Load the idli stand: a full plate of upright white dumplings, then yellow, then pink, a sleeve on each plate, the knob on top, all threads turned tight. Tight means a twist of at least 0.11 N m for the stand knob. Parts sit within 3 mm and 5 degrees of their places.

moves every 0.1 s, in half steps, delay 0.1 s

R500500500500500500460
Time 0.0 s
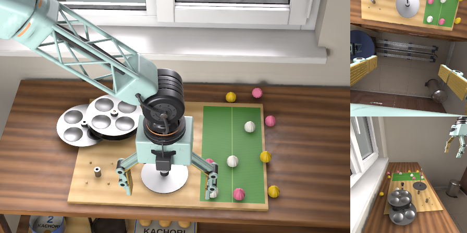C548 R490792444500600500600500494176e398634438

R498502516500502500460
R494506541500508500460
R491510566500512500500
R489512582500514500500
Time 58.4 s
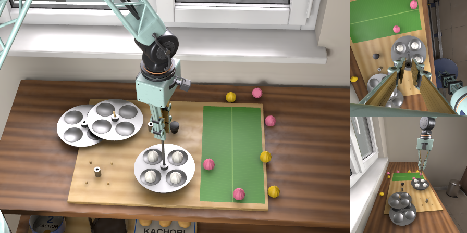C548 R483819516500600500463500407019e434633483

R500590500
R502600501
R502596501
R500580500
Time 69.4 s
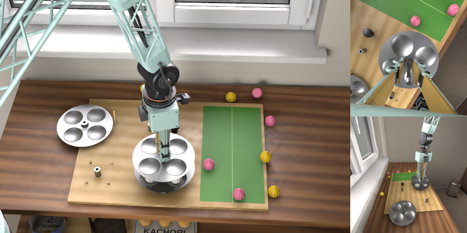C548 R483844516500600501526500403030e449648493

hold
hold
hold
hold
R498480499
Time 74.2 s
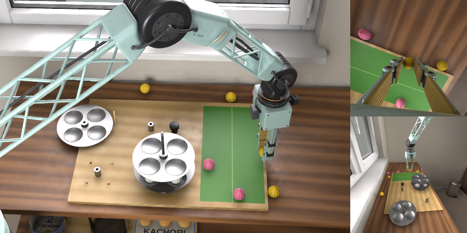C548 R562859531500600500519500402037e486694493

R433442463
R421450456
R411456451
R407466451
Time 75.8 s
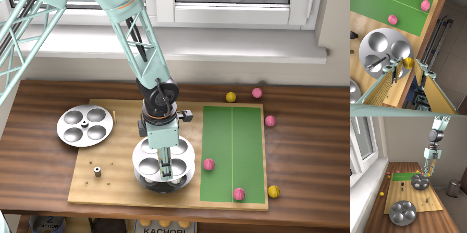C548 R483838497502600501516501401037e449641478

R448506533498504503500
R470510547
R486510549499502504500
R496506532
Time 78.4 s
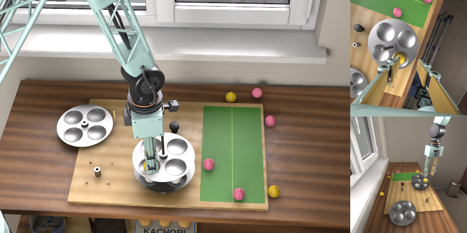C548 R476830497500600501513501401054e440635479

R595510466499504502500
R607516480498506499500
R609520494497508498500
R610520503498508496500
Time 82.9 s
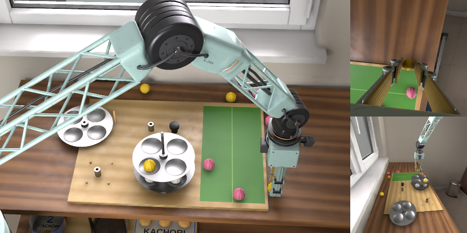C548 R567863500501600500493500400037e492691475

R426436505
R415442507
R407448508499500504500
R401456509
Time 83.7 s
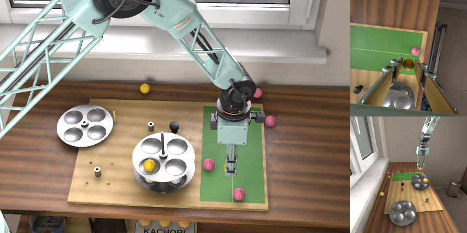C548 R531841503502600501492501400037e468658477

R391488509
R396496509
R402500507
R417504508
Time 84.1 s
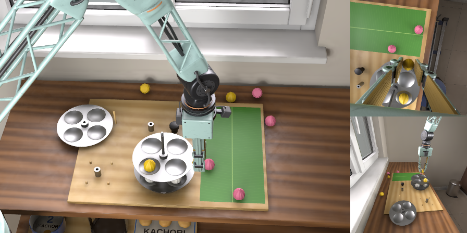C548 R508838505502600501492501400037e457649480

R434508505
R462508504
hold
R498500499
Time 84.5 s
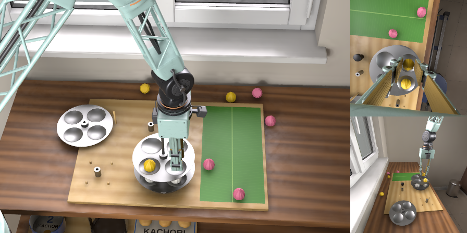C548 R493839506502600500492501400037e452646484

hold
R500500500
R500502500
R500514500
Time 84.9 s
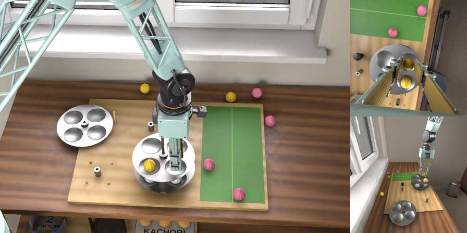C548 R493839506500600500492500400037e452646483

R500524500
R502524501
R500514500500500500517
hold
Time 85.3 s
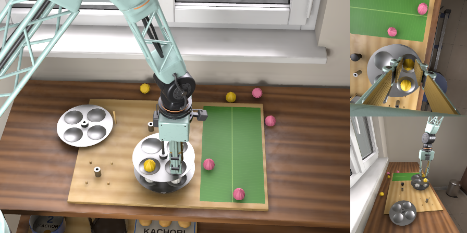C548 R493843506500600500492500400037e455649485

hold
R500500500
hold
hold
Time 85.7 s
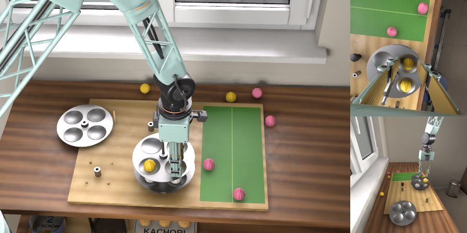C548 R493844506500600500492500400054e455650485

hold
R500480500
R502462501500498500500
R510454503500490500500
R522460507500478500500
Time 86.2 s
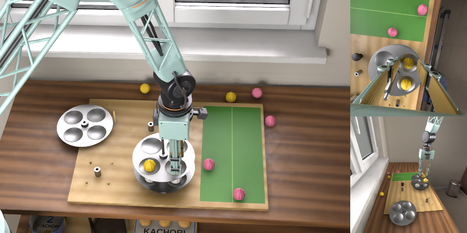C548 R493840506500600500493500400054e453647484

R534470525500470500500
R538478546499464502500
R543492567499462502500
R545498576500464500500
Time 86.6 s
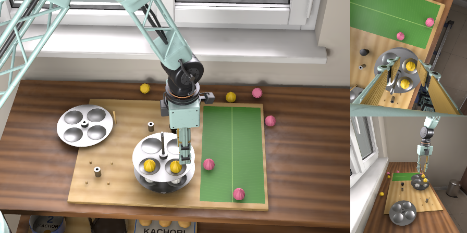C548 R500833511500600500514500401054e451645483

R544504585501464498500
R543510590501462498500
R543514590502462497500
R541516588504464498500
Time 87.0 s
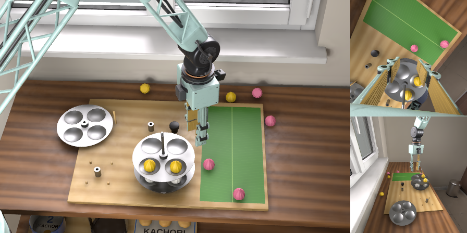C548 R509833529499600499541499409054e453652493

R540518590504464498500
R540520590504464498500
R538520586504462498500
R537522585504462498500
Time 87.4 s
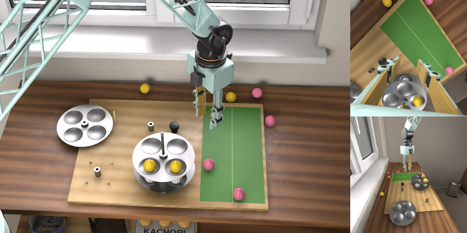C548 R518837548498600499565500424054e457663504

R537522585504464495500
R537522585504464495500
R537524585504462498500
R539528584504462498500
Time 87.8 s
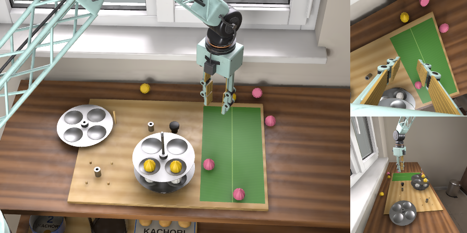C548 R526841566499600498583500445054e460675514

R538532583505464496500
R535534581505464496500
R535540574504464498500
R531542568504464498500
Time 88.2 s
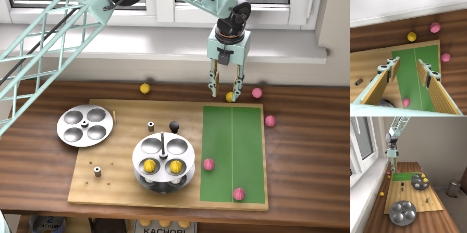C548 R534847584499600499596501470054e464691524

R524544555505468496500
R517540540505476496500
R512526521504486495500
hold
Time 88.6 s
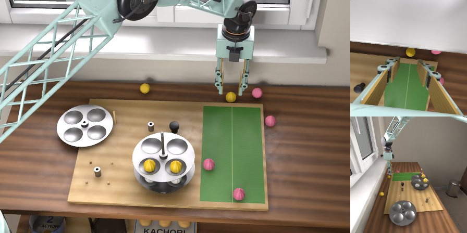C548 R539856596499600499600501494054e467707531

R500498500504500498500
hold
hold
hold
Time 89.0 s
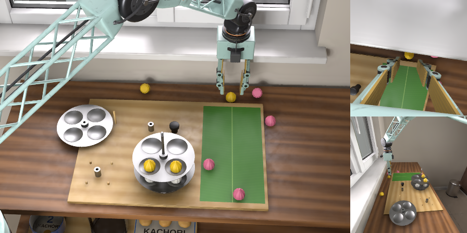C548 R540857597500600500600500496054e467707531

hold
R500506503513500500500
R499510504526500499500
R500508503531500498500
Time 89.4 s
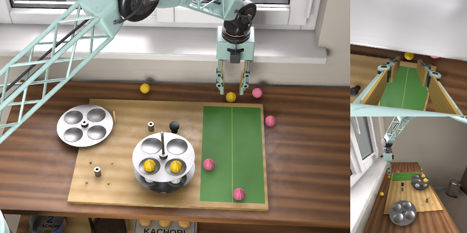C548 R540857598500600503600500496054e467705530

R501510506530500500500
R501530508520500500500
R503548510
R500552513
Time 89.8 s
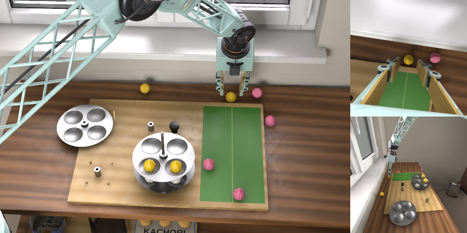C548 R540861599501598522600500496054e470701524

R500540510
R499520504
R499508502
hold
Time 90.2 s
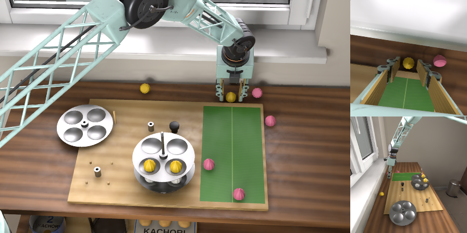C548 R540870601501597522600500496054e472708526

R500500500500500500485
R500500500
hold
hold
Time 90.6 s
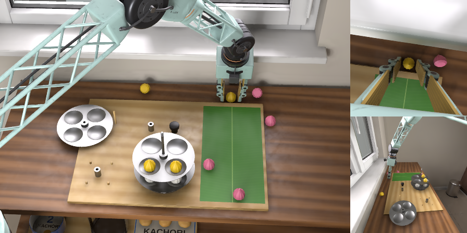C548 R540870601501597523600500496041e472708526

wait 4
R500500500500500500497
hold
hold
hold
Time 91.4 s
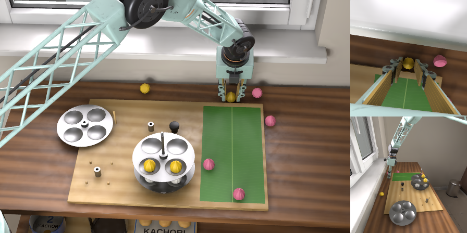C548 R540870601501597523600500496037e472708526

hold
R499468494487500500500
R498438489474500501500
R500430487469500502500
R502448481469502502500
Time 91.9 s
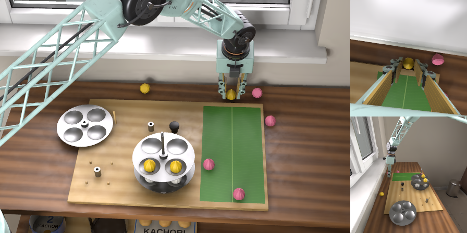C548 R539863600500599515600500496037e469705527

R490452467480502500500
R474442451
R460440430496502499500
R450450420
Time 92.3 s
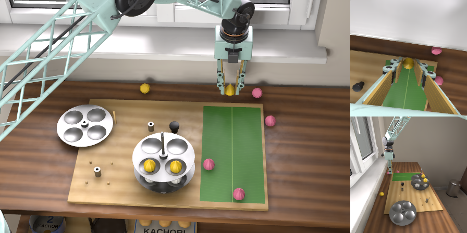C548 R537851593500600502600500495037e465698528

R443462413498504503500
R441466409
R439478407498504503500
R439482407
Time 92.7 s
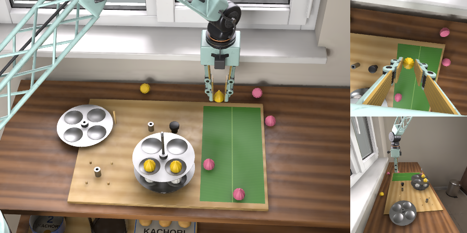C548 R526843574501600502600499493036e459677518

R438484406495504504500
R437486408
R437490408496504505500
R438492406
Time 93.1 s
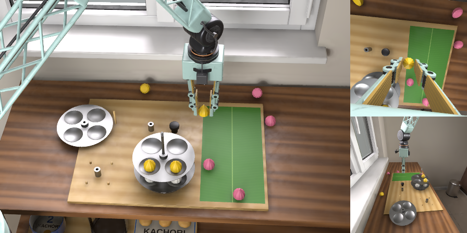C548 R513839555502600502600498490036e453662508

R438496406496502505500
R438500409495502504500
R445504417495504504500
R455506434
